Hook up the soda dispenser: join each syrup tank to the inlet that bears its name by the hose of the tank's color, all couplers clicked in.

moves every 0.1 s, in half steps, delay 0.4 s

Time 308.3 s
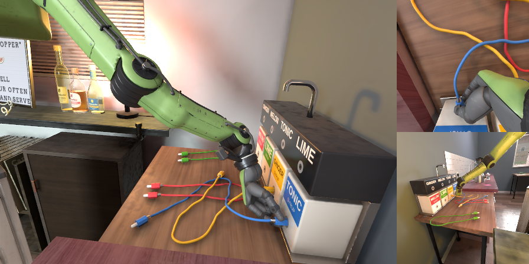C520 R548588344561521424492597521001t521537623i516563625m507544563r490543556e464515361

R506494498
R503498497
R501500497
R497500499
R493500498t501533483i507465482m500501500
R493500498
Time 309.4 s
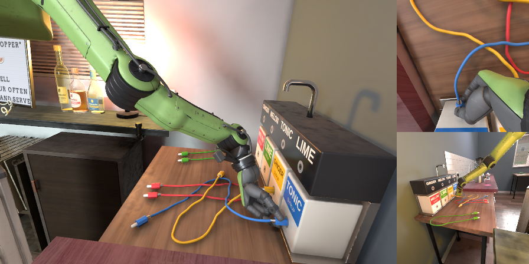C520 R547588344563521425493597521003t519535624i515561625m507545563r490543556e462516358

Rt500498500i500502500
Rt500497500i500503500
Rt499491500i500507500m500500502r500499502
Rt498491501i500508500m500497504r500499505
Ri500504500m500500506r500499505
Rt498497500m499500506r500499505
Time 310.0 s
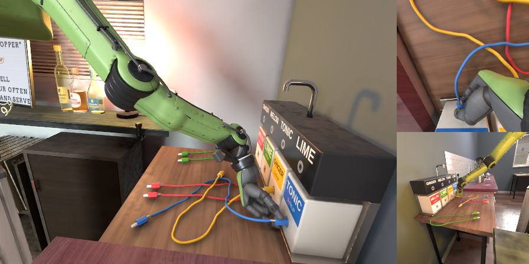C520 R546588344562520425494598521008t518532624i515564625m507545563r490543556e462516357

Rm499500506r500499505
R495494510r500499504
R489482528503500497500t499500500m500499504r500499503
R486466535506500487500m500500502
R487446527510500477500
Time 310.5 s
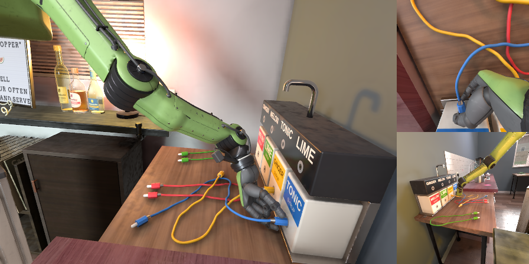C520 R546588344562520425493598521019t517524625i515571625m507544569r490542561e462516357

R481434522516496470500
R469430525522492468500
R452430538527488470500
R438430551532486477500
R429432566534484483500
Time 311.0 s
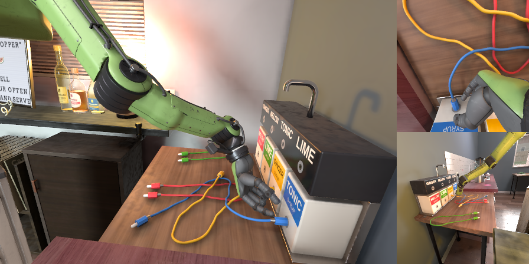C520 R544580350565517426504596526019t515523624i515571626m506543574r490540566e458515345

R424434576537482490500
R424436581538482494500
R425438584539482500500
R430440587537484503500
R436440591536484505500
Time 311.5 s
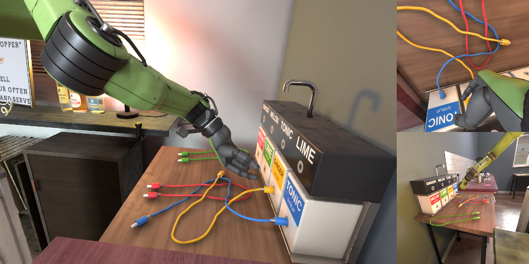C520 R531564361575520437519585549019t515523624i515571626m506543574r490540566e456501327

R443436592535484508500
R450434594533482509500
R460432597530482510500
R471432597528484506500
R482432593523486504500
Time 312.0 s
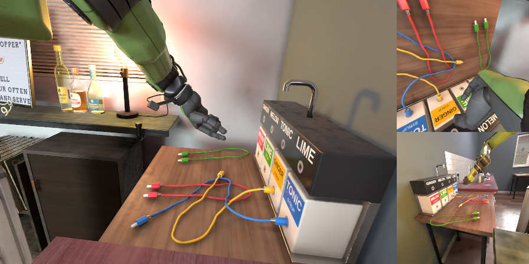C520 R513549384583537459509563577019t515523624i515571626m506543574r490540566e467479322

R494436579520488501500
R500444566515490499500
R505452554514492497500
R507464536
R504482516504498499500
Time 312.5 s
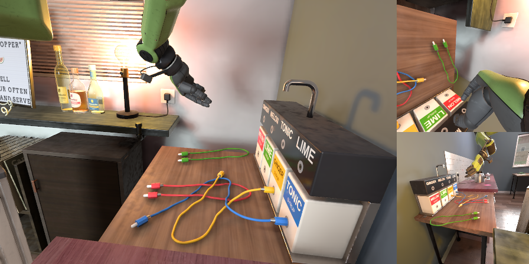C520 R504530411585550485493541591019t515523624i515571626m506543574r490540566e486447345

hold
hold
hold
B500500495
B500500482
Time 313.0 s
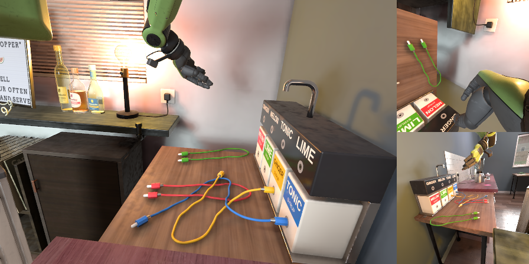C520 R504522421586550492489534593019t515523624i515571626m506543574r490540566e488438353

R500500500 B500500463
B500500446
R500500494 B500500437
R500500494502500499500 B500500435
B500500440
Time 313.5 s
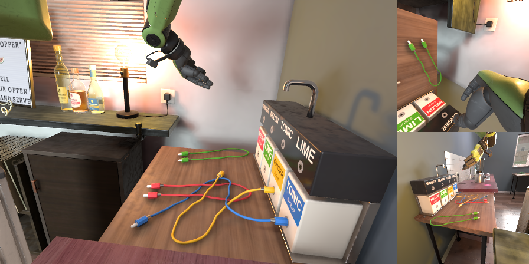C520 R505522419586550491490534594019t515523624i515571626m506543574r490540566e487439350

R499498503 B500500453
B500500472
R500500506
hold
R501500504
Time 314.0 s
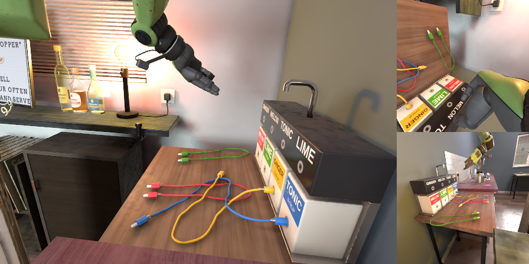C520 R508522387583550474510533594019t515523624i515571626m506543574r490540566e475441322

R501500502500500500500
hold
hold
hold
R500506500e500508500
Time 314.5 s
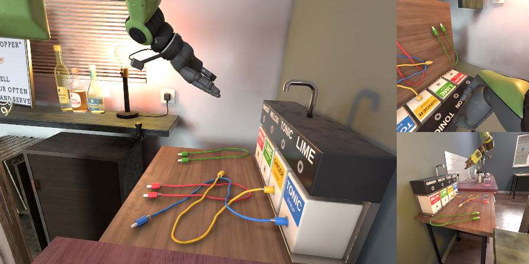C520 R508522381581550470515533593019t515523624i515571626m506543574r490540566e472439318

R500516500e500518500
R500528500e500528500
R500536500e501536502
R499546503e501540504
R499552503e502544506
